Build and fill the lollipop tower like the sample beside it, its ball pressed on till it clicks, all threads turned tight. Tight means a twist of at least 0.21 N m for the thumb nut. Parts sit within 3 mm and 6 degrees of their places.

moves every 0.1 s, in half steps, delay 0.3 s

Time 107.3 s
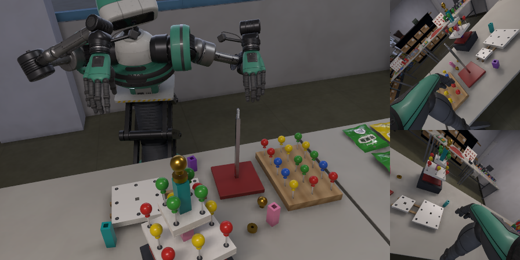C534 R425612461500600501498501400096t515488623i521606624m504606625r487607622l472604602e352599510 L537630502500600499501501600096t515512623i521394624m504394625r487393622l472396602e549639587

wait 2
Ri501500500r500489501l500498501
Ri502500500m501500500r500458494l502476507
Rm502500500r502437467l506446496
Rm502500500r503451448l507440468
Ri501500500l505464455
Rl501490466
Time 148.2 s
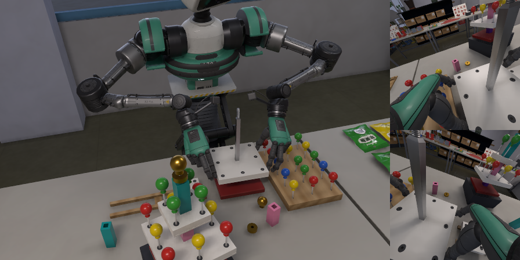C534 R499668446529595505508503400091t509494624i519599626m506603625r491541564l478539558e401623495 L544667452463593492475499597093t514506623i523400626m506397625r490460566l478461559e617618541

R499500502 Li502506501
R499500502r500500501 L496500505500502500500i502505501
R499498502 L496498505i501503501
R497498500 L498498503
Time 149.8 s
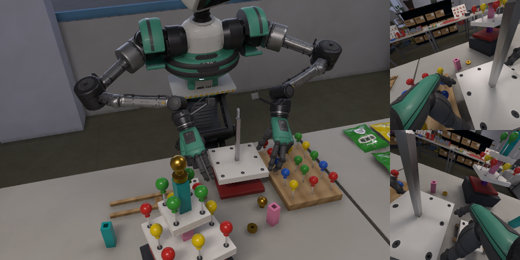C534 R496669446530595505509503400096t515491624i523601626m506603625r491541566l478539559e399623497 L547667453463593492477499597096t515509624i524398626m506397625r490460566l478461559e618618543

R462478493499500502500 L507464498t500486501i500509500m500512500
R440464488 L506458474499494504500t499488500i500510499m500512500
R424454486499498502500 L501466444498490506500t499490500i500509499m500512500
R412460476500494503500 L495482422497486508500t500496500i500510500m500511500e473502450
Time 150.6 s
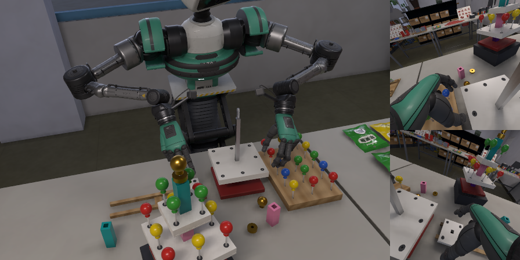C534 R482661443529596505510502401096t515491624i523601626m506603625r491541566l478539559e388614506 L548659445460591489472499596063t515491625i524412625m506414625r490460566l478461559e615616537

R451494479498494503500 L492502407493480509500t501479497i499510499m499511498r500499498l501499498
R473496489 L491508411492482507500t500498500i500502500m500502500r500499500l501500500e446508449
L493518423492484507500t500505500i500498500m500497500r500500501l500500501e446506455
L495526448
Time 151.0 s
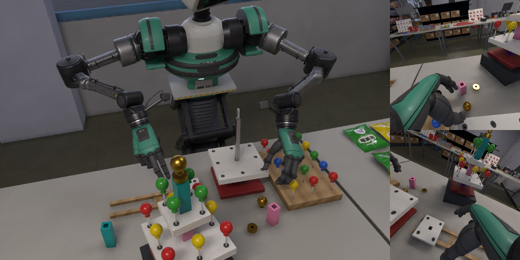C534 R461656435525596507518502402096t515491624i523601626m506603625r491541566l478539559e381608513 L546659422455587480457499591053t515488625i524419625m507420625r490460566l478461559e605619525

L497532478496496502500t500504500
R500500503 L501526496
L502510501500498500500
L500500500
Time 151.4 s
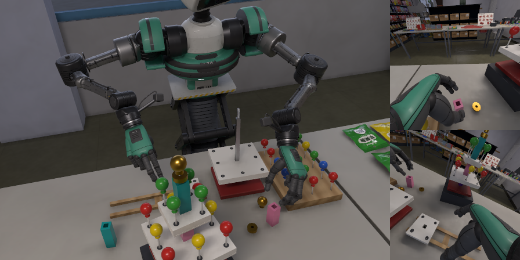C534 R457656433525597506519502402096t515491624i523601626m506603625r491541566l478539559e381607515 L544662405453584472449500586050t515485624i524420625m506421625r490460566l478461560e594621516

R500500500
L500500500t500497500i500502500m500502500
L500512500t500494500i500505500m500505500
L499524502
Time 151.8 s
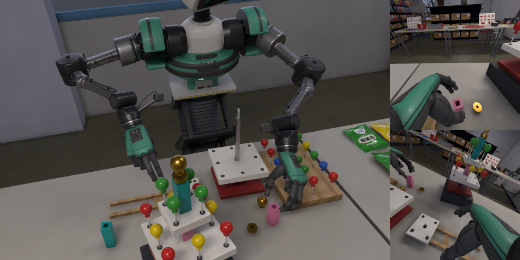C534 R457656433525597506519502402096t515491624i523601626m506603625r491541566l478539559e380607515 L544666404453583471448500585051t515486624i524420625m506420625r490460566l478461560e593623516

L497528500t500496500i500505500m500504500
L497526500t500496500i500505500m500504500
L500522500t500496500i500505500m500504500
L502518501498500499500t500496500i500505500m500504500
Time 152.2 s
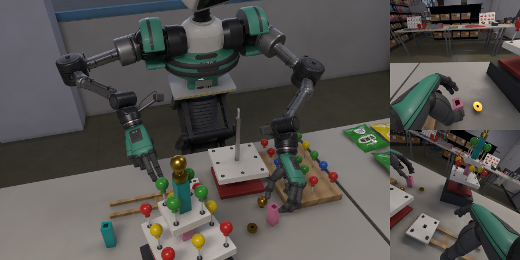C534 R457656433525597506519502402096t515491624i523601626m506603625r491541566l478539559e381607515 L544668404453583471447500585043t515482624i524424625m506424625r490460566l478461560e593624516

L502510501t500496500i500505500m500504500
Lt500496500i500505500m500504500
Lt500496500i500505500m500504500
Lt500496500i500505500m500504500
